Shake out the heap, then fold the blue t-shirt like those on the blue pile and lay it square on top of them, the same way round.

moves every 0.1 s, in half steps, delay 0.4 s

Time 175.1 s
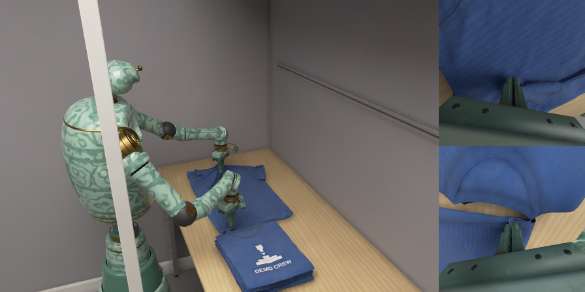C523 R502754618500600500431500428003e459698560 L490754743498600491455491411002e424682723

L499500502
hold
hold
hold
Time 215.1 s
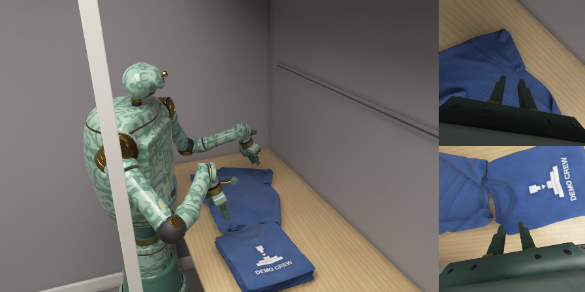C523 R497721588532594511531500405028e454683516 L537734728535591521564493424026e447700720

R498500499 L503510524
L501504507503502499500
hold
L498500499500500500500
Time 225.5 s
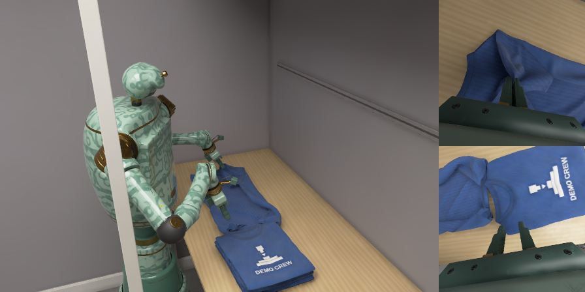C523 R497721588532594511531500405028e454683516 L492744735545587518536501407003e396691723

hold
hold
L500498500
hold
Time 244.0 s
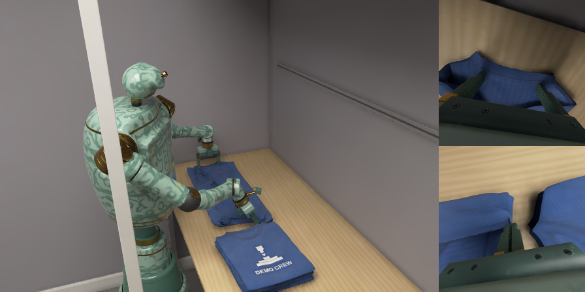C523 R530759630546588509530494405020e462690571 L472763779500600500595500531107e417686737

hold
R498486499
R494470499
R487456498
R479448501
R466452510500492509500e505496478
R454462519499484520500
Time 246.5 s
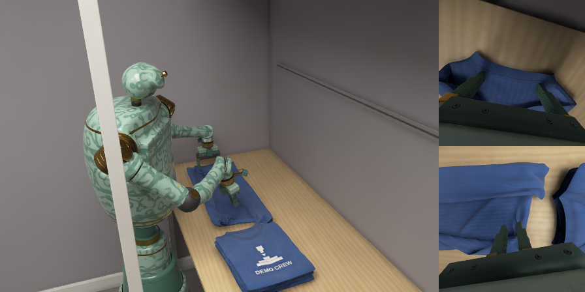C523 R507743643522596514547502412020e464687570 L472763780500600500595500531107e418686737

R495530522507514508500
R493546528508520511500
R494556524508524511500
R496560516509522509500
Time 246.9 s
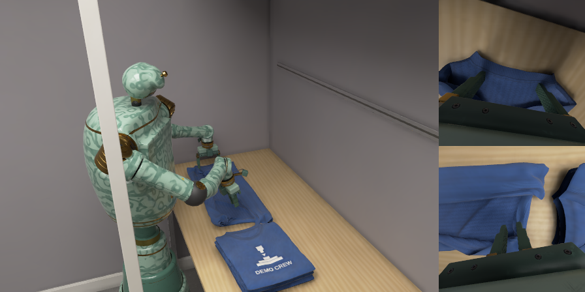C523 R507744643522597515546503411002e468682570 L472763780500600500595500531107e418686737

R495556509508516506500
R498544504e489504517
R501528498
R504510488
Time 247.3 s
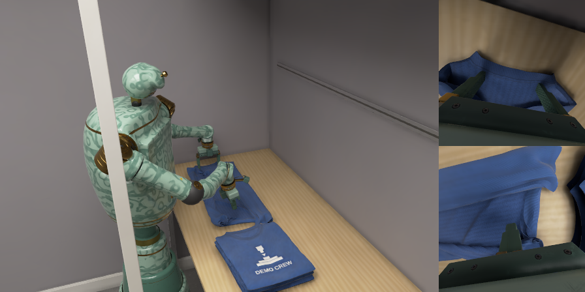C523 R506754648516597517531511406000e463686577 L472763780500600500595500531107e417686737

R504502479498502499500
R507500472496502498500
R509500469
R511500465496502498500
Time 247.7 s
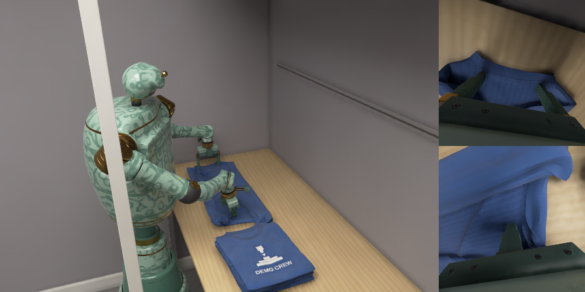C523 R505763649515597519526514405000e462687579 L472763780500600500595500531107e418685737

R511500465
R510500467496502498500
R508502466
R508500466497502501500
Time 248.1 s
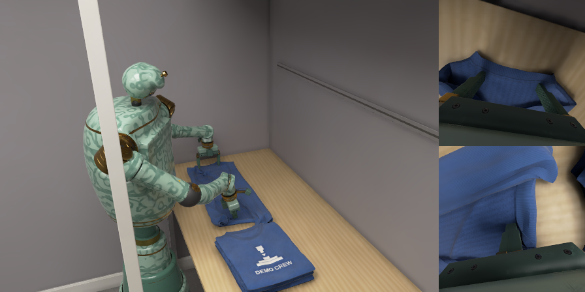C523 R507763642516597517526513404000e463688573 L472763780500600500595500531107e418685737

R509500464496502500500
R510500467496502498500
R510502467496502498500
R511500465
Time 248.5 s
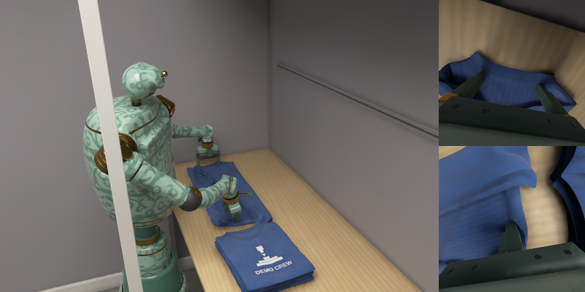C523 R509763635518597515524510404000e464688567 L472763780500600500595500531107e418685737

R509500469498500499500
R506500476498500499500
R503500486498502499500
hold
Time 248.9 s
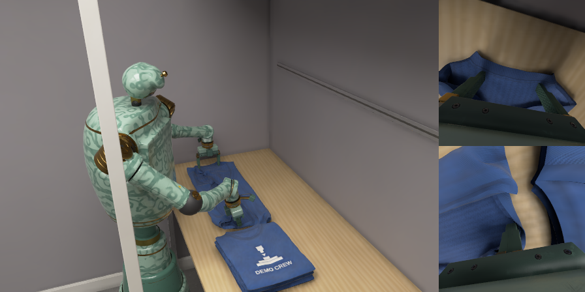C523 R511763628519597512523508403000e464689563 L472763780500600500595500531107e418685737

hold
hold
hold
hold
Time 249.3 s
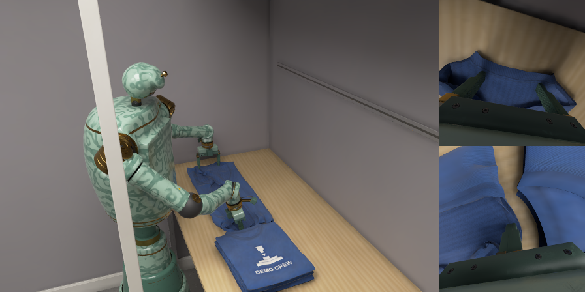C523 R513763623519597511522507403000e464689559 L472763780500600500595500531107e418685737

hold
R500488500
R500472500
R500454500498500499500
R495444502497502501500
R484444501497512505500
R472450502498524508500
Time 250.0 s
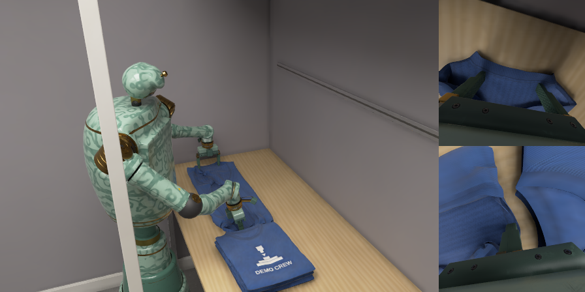C523 R513761623520597511522507403000e465688558 L472763780500600500595500531107e418685737

R459460506497526510500
R453466510495524509500
R457476510496520507500
R467486508497514505500
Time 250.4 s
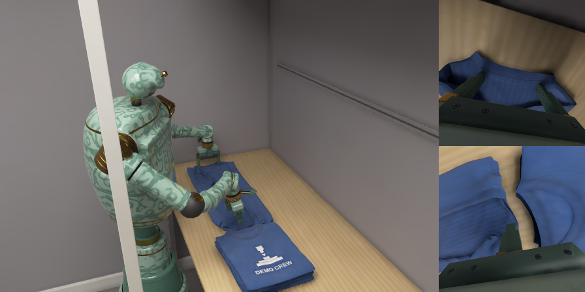C523 R510750623518598509516506402000e467686555 L472763780500600500595500531107e418685737

R479494505
hold
hold
hold
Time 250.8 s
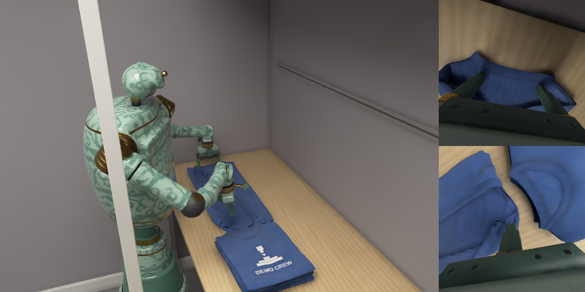C523 R501743624514599504500504400000e467685555 L472763780500600500595500531107e418685737

R499500506502508501535
R499500511504516502500
R499502515503524504500
R500504518503530504500
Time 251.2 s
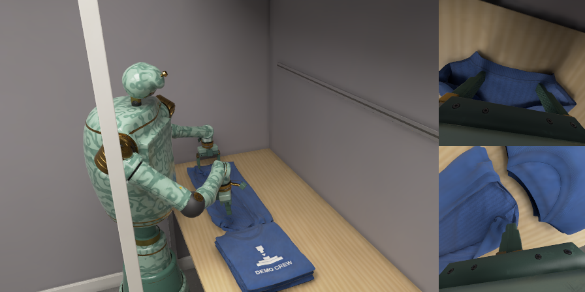C523 R500743625513599504498504400000e467685555 L472763780500600500595500531107e418685737

R502508519504532504500
R502510519504532504500
R500514518504532504500
R500516518504532504500
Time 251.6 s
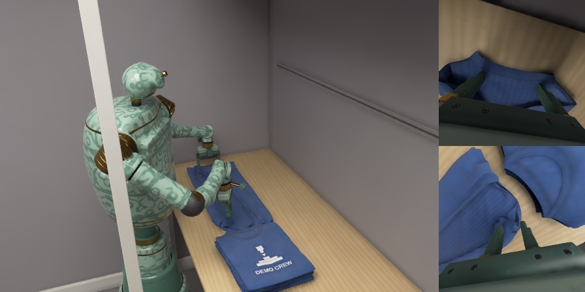C523 R500744627512599504482506402035e467686559 L472763780500600500595500531107e418685737

R501518516504532504500
R503518517504532504500
R502522514504532504500e495502518
R501528516503532504500
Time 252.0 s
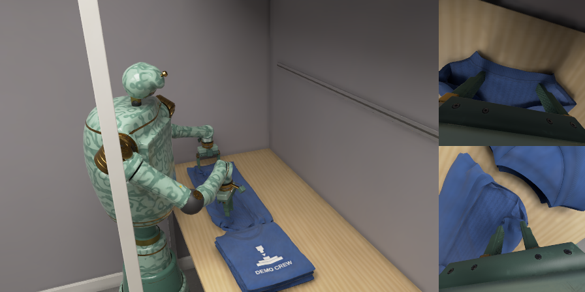C523 R500747631509600504458508409035e465687563 L472763780500600500595500531107e418685737

R502542514501530503500
R502552514501526503500
R502548510502518501500
R501536507502512501500
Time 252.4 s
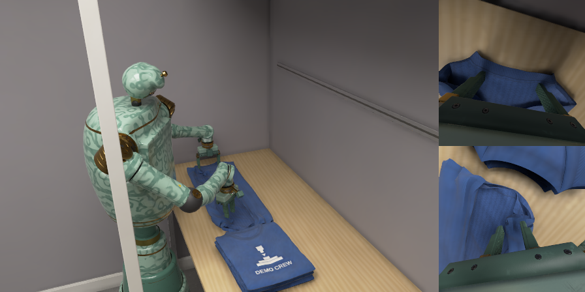C523 R500752634506600505438508422035e464688568 L472763780500600500595500531107e418685737

R501518503
hold
hold
hold
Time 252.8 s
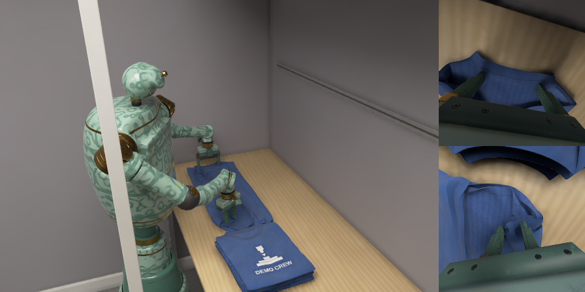C523 R501762637505600505427507433035e461690575 L472763780500600500595500531107e418685737

hold
R500502500500500500490
R500502500500500500490
R499500502500500500490
R499500502500500500490
R500500500500500500491
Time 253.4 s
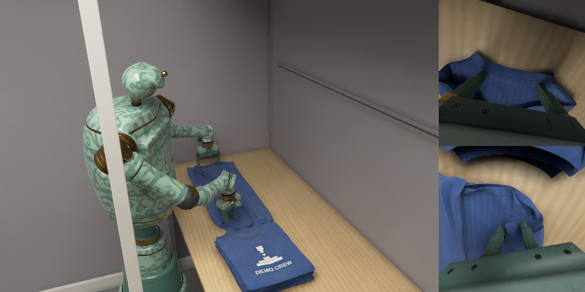C523 R501762637505600505426507433035e461690575 L472763780500600500595500531107e418685737

R500500500500500500492
hold
hold
hold
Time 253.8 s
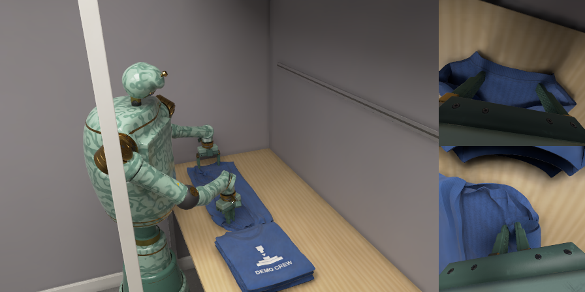C523 R501762637505600505426507433015e460690575 L472763780500600500595500531107e418685737

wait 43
R501494498
R500486496501502498500
R498476490501506498500
R498472486498508499500
R499472479497512501500
R499476475499516502500
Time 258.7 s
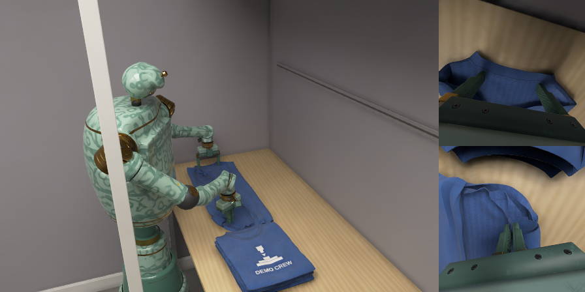C523 R501761636505600505426507433006e461690574 L472763780500600500595500531107e418685737

R502482470500518500500
R504486466498518499500
R503488463498518499500
R504492466498518499500e505498469
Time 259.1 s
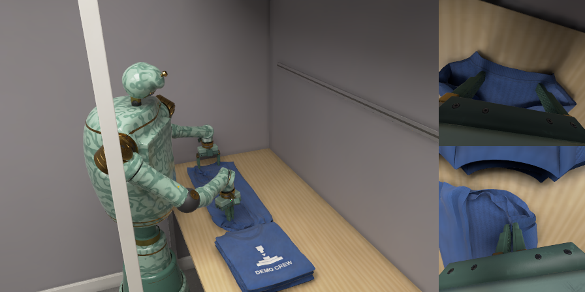C523 R500756633506600504421507439006e462691568 L472763780500600500595500531107e418685737

R502496474497514501495
R503498481497510501500
R501500489
hold
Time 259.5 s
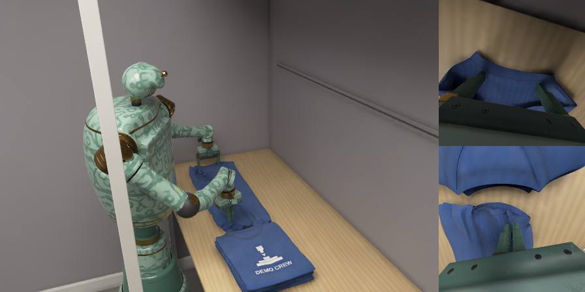C523 R501753625507600503414508450006e462691560 L472763780500600500595500531107e418685737

hold
hold
hold
hold
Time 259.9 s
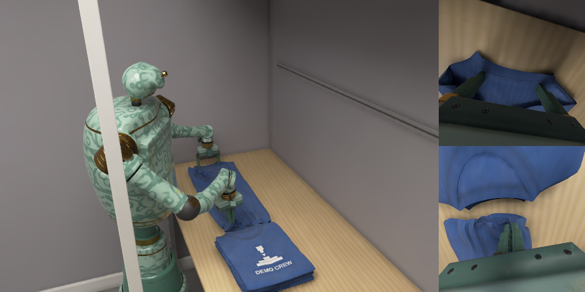C523 R501752622507600502411507455004e462691559 L472763780500600500595500531107e418685737

hold
R500506500
R498514499
R498524499502500501500
R499530497
R499528497
R498520499
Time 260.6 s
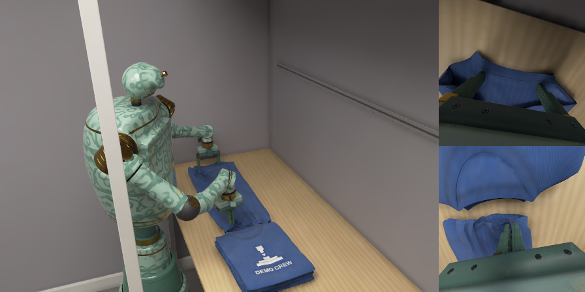C523 R501754622507600502411507455004e462691559 L472763780500600500595500531107e418685737

hold
R500502500
hold
hold
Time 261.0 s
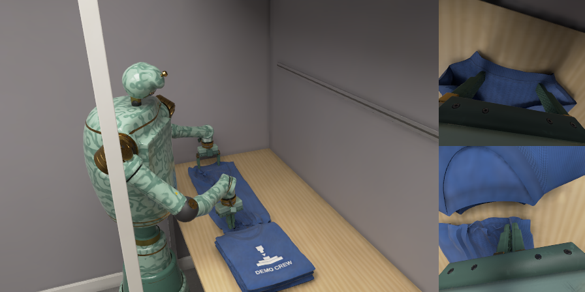C523 R501760621506600502411507455004e460693560 L472763780500600500595500531107e418685737

hold
R500500500500500500520
hold
hold
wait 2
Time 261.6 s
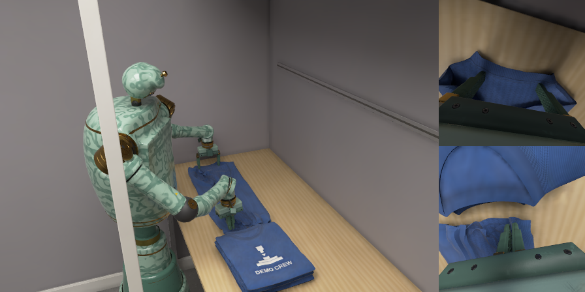C523 R501760621507600503411507455010e460693560 L472763780500600500595500531107e418685737

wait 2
R499478502 L497484501e494500499
R500454500 L498460499500502500500
R499432497498492499500 L505434491502506496500
R501422494498480499500 L514420482505514494500
R506430483497466496500 L532426464510524489500
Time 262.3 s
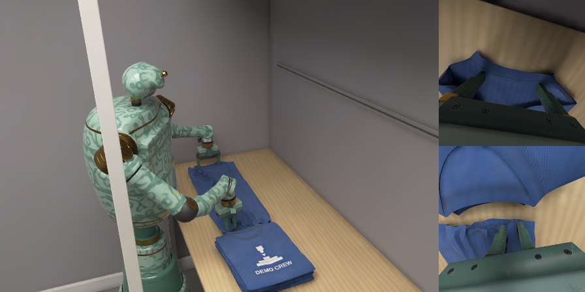C523 R501758621507600502411507455024e460693559 L471762780500600500595500531107e417685737

R510448471494454495500 L550440445513534487500
R515464463494452495500 L562456431514534485500
R515470461496454496500 L565464425512532486500
R515476458495458497500 L565472421512530486500
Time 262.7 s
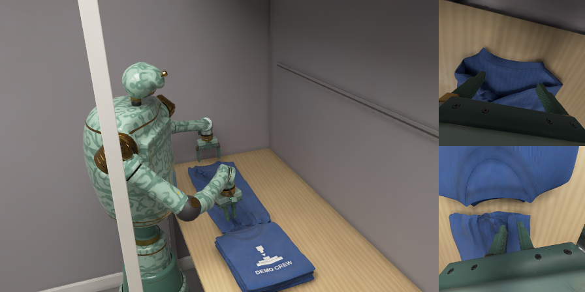C523 R502743620508600503418508443024e464689554 L475747776505600505598494521107e410681738

R515480456495458497500 L562478417512530486500e511516492
R516484454494456495500 L556484412511532488500e510520489
R517488453494452495500 L547490407509534487500
R516490452492448498500 L539496401505532489500
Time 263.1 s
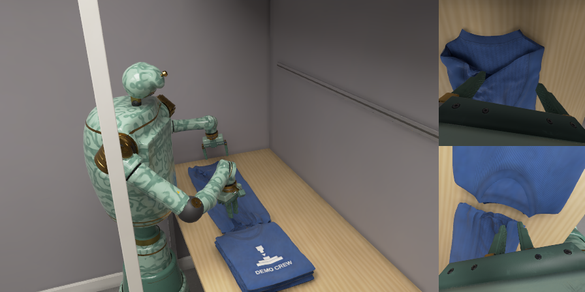C523 R505737612512599502442508419024e466685546 L488739760517598512599483496107e408682737

R516492452489444499500 L533498400504530493500
R516494452487444498500 L529498398504530493500
R516494452487446500500 L527498397504530493500
R516494450488446501500 L526500396503530495500
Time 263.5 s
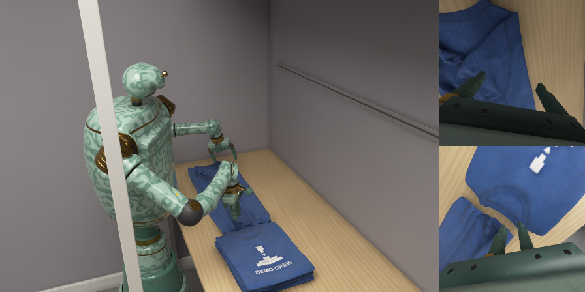C523 R508734603514599502470506405024e466683539 L498737743528595514594476474107e410685736

R516496450489446499500 L523500397503528495500
R517496448489446499500 L521498396503528495500
R517496448489446499500 L521498396503530495500
R516498450489444499500 L519498397503530495500
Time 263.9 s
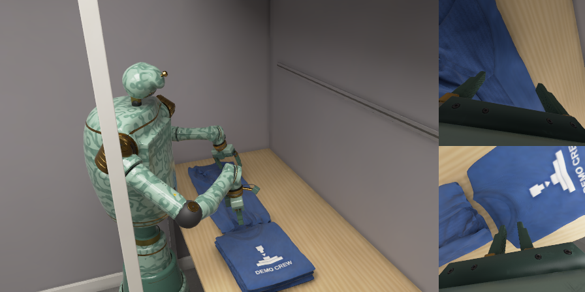C523 R512732591514599499516496401024e465680531 L505737718536593510583473451107e416689734

R516500450487442500500 L516500398504528497500
R515500449486440502500 L509500399504526500500
R516502450487440504500 L503502401505522503500
R516504450487442504500 L496502402505520503500
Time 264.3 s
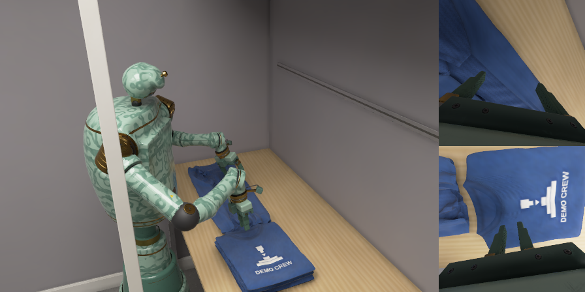C523 R516732580516599497554489416024e463678524 L510737696541591504570472434107e425695729

R514504451487442504500 L490504401505520503500
R514504451487442504500 L485506402505522503500
R515506454485442503500 L483506406505522503500
R514508455485442503500 L483506410505520503500
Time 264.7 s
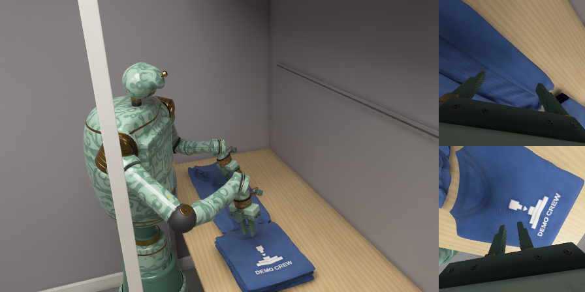C523 R519732571516599495582484444024e462676520 L511737678540592502559476423107e432701722

R513508457487440504500 L481508414504518504500
R514508460488440505500 L481508418506516505500
R515510461487442507500 L479508422507512508500
R514512464487442507500 L476512427507510508500
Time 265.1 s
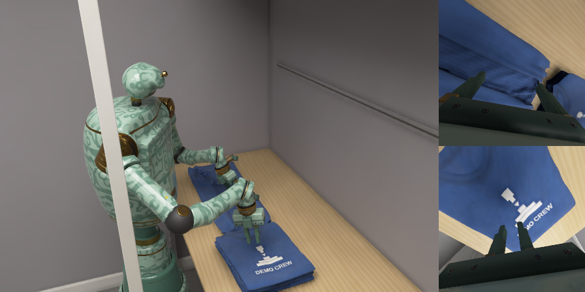C523 R522733560516598491597483486024e461674517 L508739657539592500547481414107e438708708

R515514465487442507500 L474514431505510507500e507510438
R515518467487440507500 L473514435505508507500e506506445
R515518470487442507500 L474514437507508508500e502504443
R512514477491454504500 L478512451505508507500e500502455
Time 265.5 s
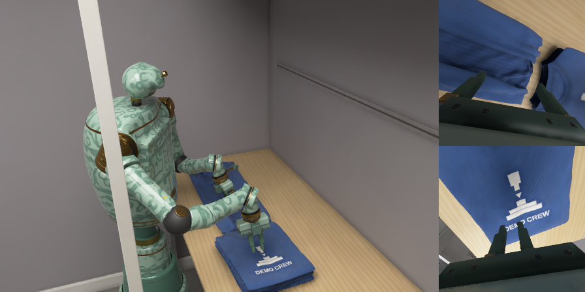C523 R525736551515598489593490535024e460673514 L503741638533594501537488408107e441714689

R508510484494466504500 L481510466504506506500
R504506493496482503500 L490504484
hold
hold
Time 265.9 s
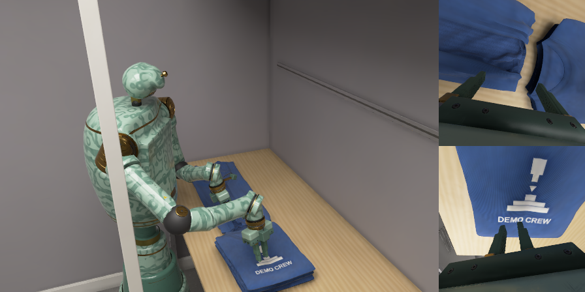C523 R528740545515598487574498567024e460673514 L498744626529596504533494406107e441715680

hold
hold
L498500499
R500498500 B500500501
L498500499500502500500 B500499502
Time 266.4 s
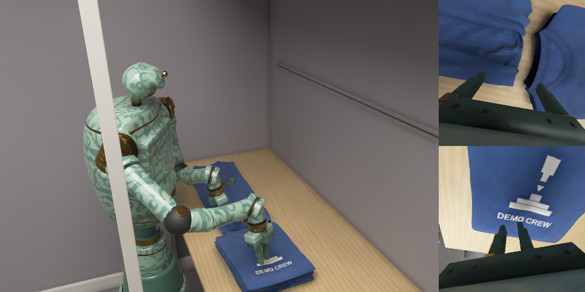C523 R529741543515598486566500575024e460673515 L497745623527596504531496405107e441715675

L501500498 B500499503
B500499504
L502498496500502500500 B500498506
B500498507
L500500496500504500500 B500498507
L500500496 B500497507
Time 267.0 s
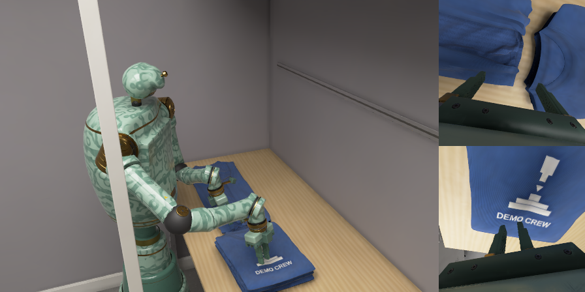C523 R530741544515598486566500575024e461673515 L497745623527596504531496405107e441715675

L501500494500504500500 B499497509
L501498494500504500500 B499497510
L501498494500504500500 B500496510
L503500495500504500500 B500496511
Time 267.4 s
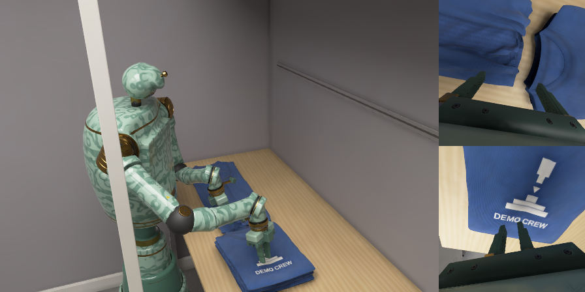C523 R531741545516598487564500577024e463673515 L497745623527596504531496405107e440715675

L505500491500506500500 B500496512
L502498492498506499500 B500496513
L502498492498506499500 B500495514
L502500492500506500500 B499495515
